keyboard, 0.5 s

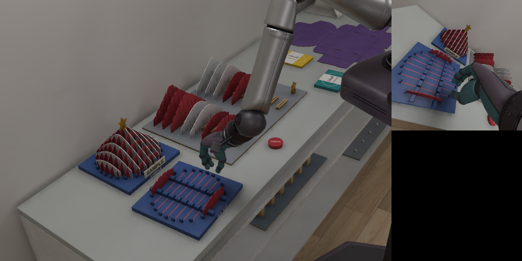R -10 879 1072, -4 100 4, -72 -6 69, 17, tips 15 30 124, 24 63 126, 6 62 126, -10 40 66, -22 39 59. Base. Camera 997, -4 57 82, 100 7 0

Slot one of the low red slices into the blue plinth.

> d15 f2 w115 i1 q2 j2
